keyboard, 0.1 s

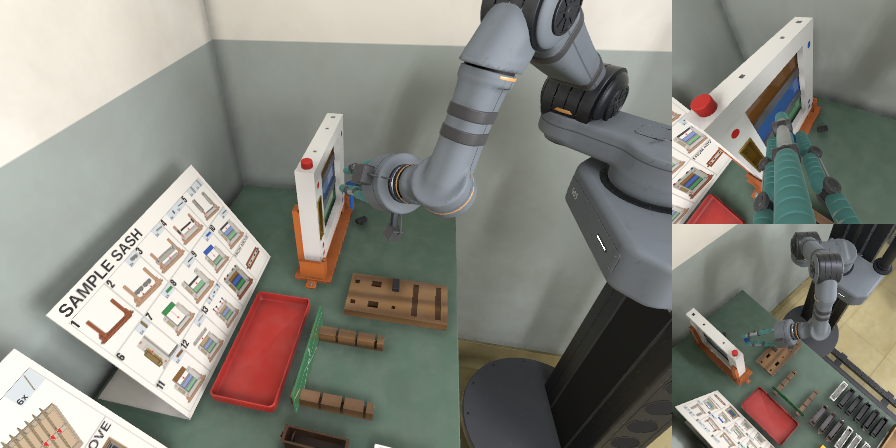R 17 450 686, -42 47 78, 66 -44 61, 27. Base. Camera 1468, -2 64 77, 100 3 0

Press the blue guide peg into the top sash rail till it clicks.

> a2 r22 w11 x27
